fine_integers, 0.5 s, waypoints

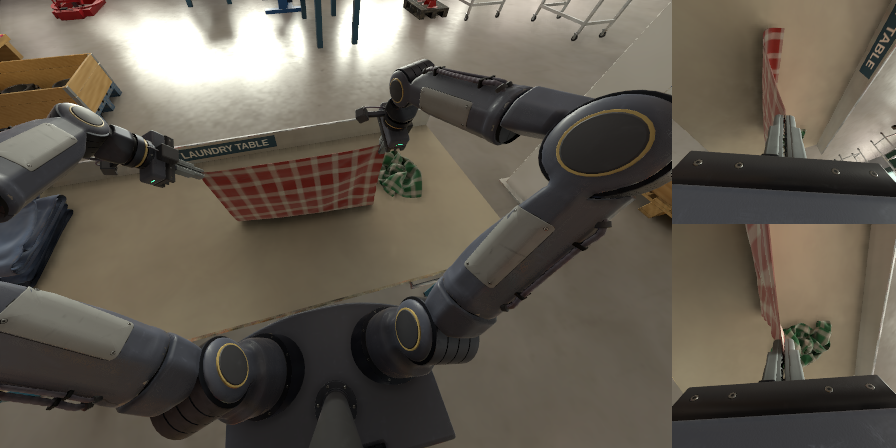R 538 -252 1139, 34 0 -94, 94 0 34, 2. L 538 259 1140, 31 -45 -84, 94 0 34, 2. Base. Head -12 57. Camera 41 -14 1570, 53 -11 -84, -20 -98 0
53777,-25233,113934,20369,20320,3500,200,53831,25893,114003,18913,17404,-1094,196,0,0,0,-2022,10018

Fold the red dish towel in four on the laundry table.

46922,-25174,110029,21022,20967,2379,27,47037,25935,109961,19164,18109,-2118,0,-2,21,-1,-2025,10017
